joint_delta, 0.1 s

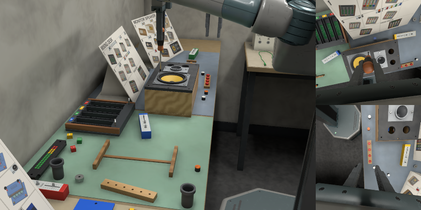R joints 117 72 -112 129 -81 88 -35, 444 -382 1033, 0 0 -100, 100 0 0, 46. L joints 103 6 -94 82 104 -89 -100, 609 -68 1077, -1 -1 -100, 9 -100 1, 29. Torso joints 722. Base. Camera 97 1354 1451, 31 -85 -42, -94 -35 1

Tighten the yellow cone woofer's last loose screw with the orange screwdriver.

L499500500501496499486471 B500500500
